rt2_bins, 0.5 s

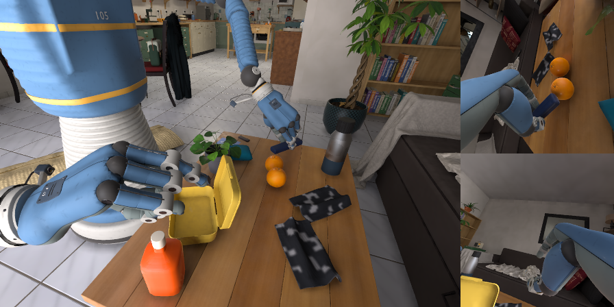R 699 -454 700, 69 53 -48, 55 5 84, 43, tips 26 27 198, 26 123 200, 11 70 120, -18 65 106. L 836 152 525, 35 37 -86, -72 69 0, 17, tips 26 -46 197, 28 -107 200, 11 -71 102, -19 -68 90. Camera 869 -707 971, -27 80 -53, 94 33 2

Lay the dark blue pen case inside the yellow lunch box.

0 128 128 128 128 128 128 183 128 128 128 128 128 128 128 128 128 128 128 128 117 119 145 127 130 120 253 128 128 128 128 128 128 128 128 128 128 128 128
